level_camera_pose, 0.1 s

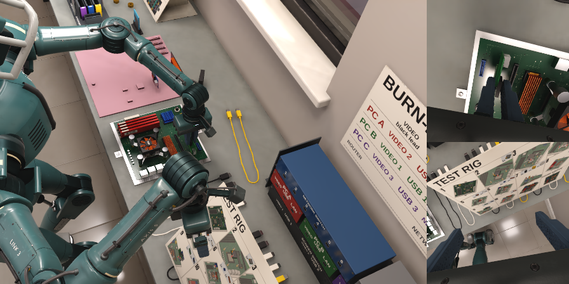R 54 807 382, 17 98 4, 22 0 -98, 110. L 45 1112 825, 0 100 0, -91 0 -42, 11. Base. Camera 1170, 9 80 59, 99 -11 0
R514702346517598504522500402110 L511778456500600500409500458011 B500500500

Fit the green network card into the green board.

R513702346 L511778456500600500409500458021
